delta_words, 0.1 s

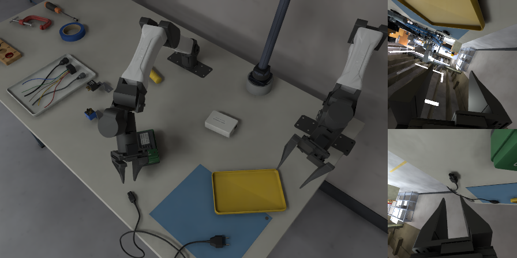R -219 844 468, 8 70 -71, 89 28 37, 31. L 241 792 440, -66 33 -67, 74 20 -64, 75. Camera 1713, -2 79 61, 100 3 0

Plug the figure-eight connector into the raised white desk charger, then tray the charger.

R left 1 down 14 near 9 tipaway 1 ccw 2
